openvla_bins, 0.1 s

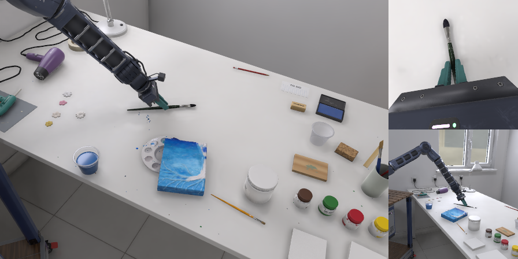R -118 -98 1291, 53 50 68, 19 71 -67, 11. Camera 1633, 9 -69 -71

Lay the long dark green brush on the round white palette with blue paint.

128 128 117 129 121 121 0
